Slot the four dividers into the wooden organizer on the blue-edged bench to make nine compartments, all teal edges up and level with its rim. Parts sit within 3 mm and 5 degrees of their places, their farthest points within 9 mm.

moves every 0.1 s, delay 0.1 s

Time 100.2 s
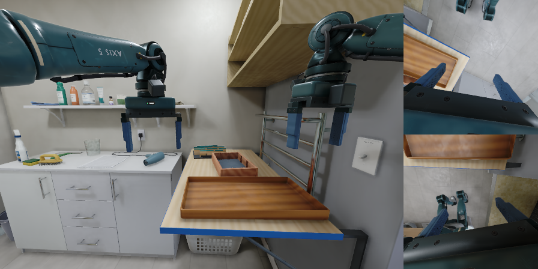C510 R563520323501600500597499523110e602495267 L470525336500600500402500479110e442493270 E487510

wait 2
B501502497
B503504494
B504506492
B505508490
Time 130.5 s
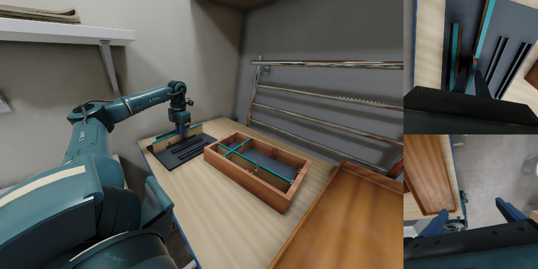C529 R614512220500600499568499426110e585488158 L475580391500600500568500426011e423538339 E548529

hold
hold
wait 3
L500493500
L500484500e502492500
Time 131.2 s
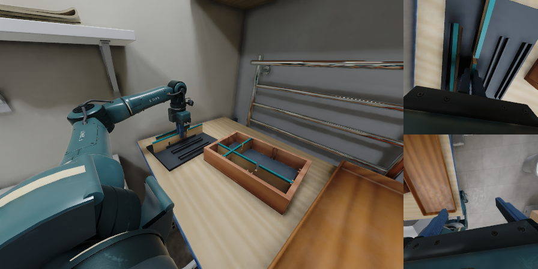C529 R614512220500600499568499426110e585488158 L475579391500600500568500426006e423538339 E548529

L501471500
L503462499500502500500
L510464495500506500500
L520472491500512500500
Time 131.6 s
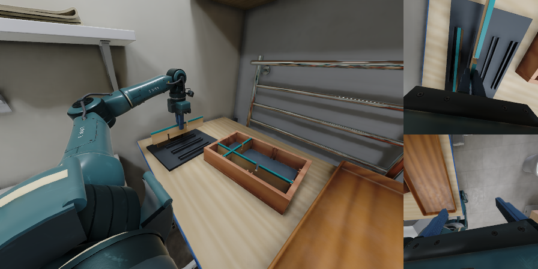C529 R614512220500600499568499426110e585488158 L478564390500600500563500422006e426533340 E548529

L534484484500520500500
L546493478500527500500
L554498474499531500500e524482507
L557499472499533500500e529479507
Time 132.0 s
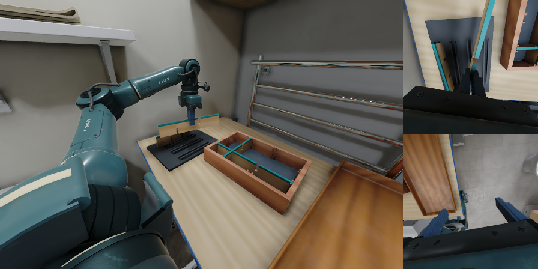C529 R614512220500600499568499426110e585488158 L495561382500600500534500406006e434526342 E548529

L559500471500534500500
L559500471500534499500
L559500472499535499500
L559500472499535499500
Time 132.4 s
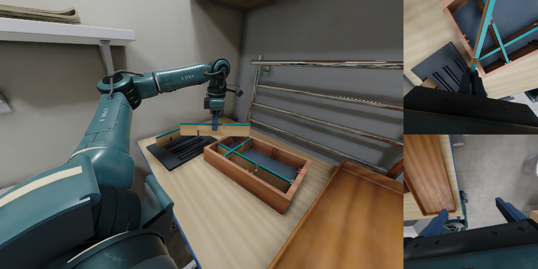C529 R614512220500600499568499426110e585487158 L520561370500600500484500401006e450519345 E548529

L559500471500534500500e547486501
L557500472500533500500e548488498
L551500475500530499500e545492497
L543502479500525499500
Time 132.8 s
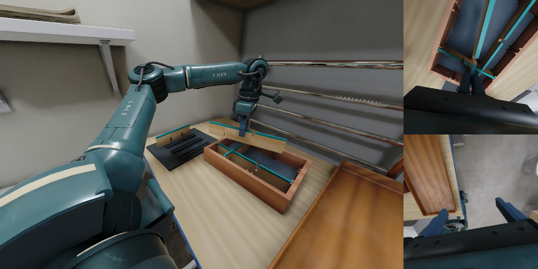C529 R614512220500600499568499426110e585487158 L543561358499600500439499421006e470514345 E548529

L530502486500518499500
L519502492500511500500
L508501497500505500500
L502500499
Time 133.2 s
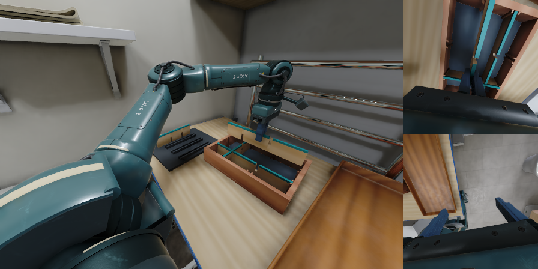C529 R614512220500600499568499426110e585487158 L553562353500600500425500434006e479514344 E548529

L500500500
hold
hold
L499503500
L499506501
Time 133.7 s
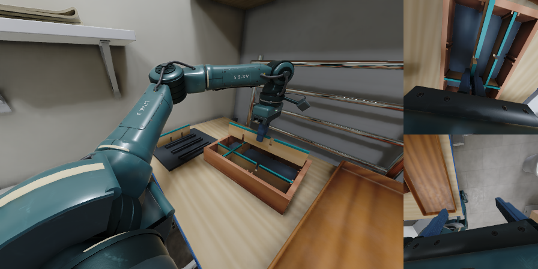C529 R614512220500600499568499426110e585488158 L553562353500600500425500434006e478514344 E548529

L500509501
L500510500
L500509500
L500508500
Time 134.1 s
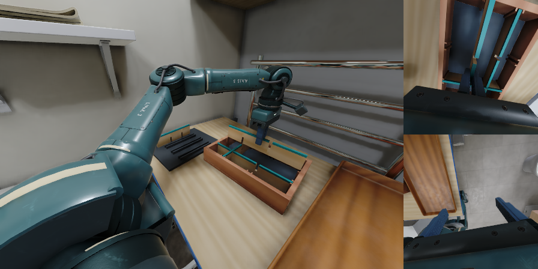C529 R614512220500600499568499426110e585488158 L553567353500600500425500433006e478516345 E548529

L500509500
L500511500
L500516500
L500521500
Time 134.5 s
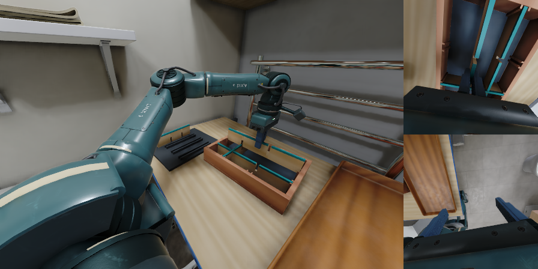C529 R614512220500600500568499426110e585488158 L553571354499600501425500433006e478518346 E548529

L500524500
L500524500
L499521500
L499515500
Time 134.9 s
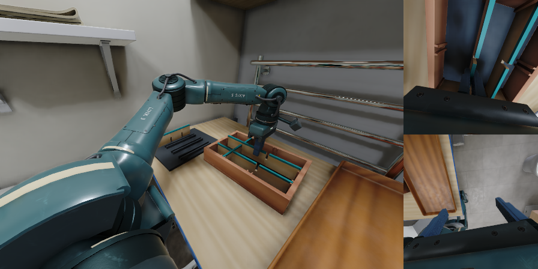C529 R614512220500600499568499426110e585488158 L553579353500600500425500433006e478521347 E548529

L500510500
L500508500
Le500498499
hold
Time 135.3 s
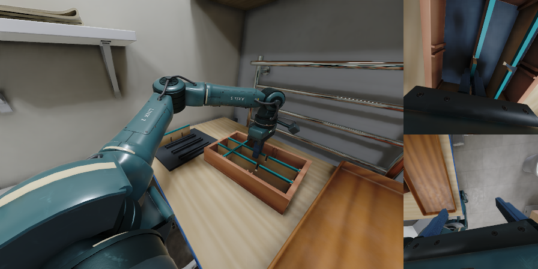C529 R614512220500600500568499426110e585488158 L553580354500600500425500433006e478521347 E548529

hold
hold
L500505500500500500510
L500501500500500500512
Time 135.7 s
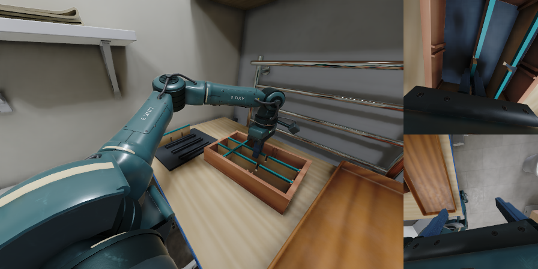C529 R614512220500600500568499426110e585488158 L553581353500600500425500433011e478521347 E548529

hold
L500495500
L500491500
L499484501500499500518
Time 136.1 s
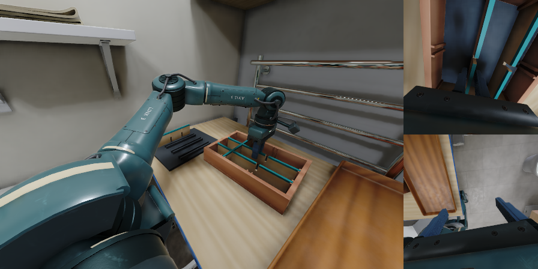C529 R614512220500600499568499426110e585487158 L553579353500600500425500433018e478520346 E548529

L497471502500498500500
L491462504500495500500
L480462510500489500500
L467470517500482500500
